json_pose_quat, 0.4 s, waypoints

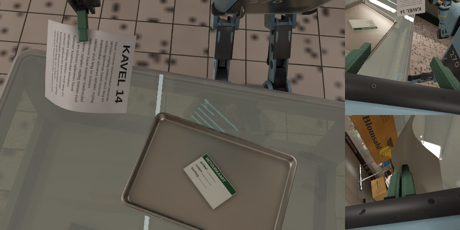R 271 -540 1040, 93 5 -37, -38 6 -92, 2. L 486 102 1098, -22 -90 -38, -96 14 23, 110. Camera 942 -372 1949, -44 4 -90, 4 100 3
{"right": {"position": [0.271, -0.540, 1.040], "rotation": [0.422, -0.579, 0.593, -0.368], "gripper": 0.002}, "left": {"position": [0.486, 0.102, 1.098], "rotation": [0.478, 0.589, -0.584, 0.288], "gripper": 0.110}}

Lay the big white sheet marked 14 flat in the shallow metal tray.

{"right": {"position": [0.344, -0.496, 1.084], "rotation": [0.412, -0.574, 0.613, -0.353], "gripper": 0.000}, "left": {"position": [0.487, 0.102, 1.098]}}
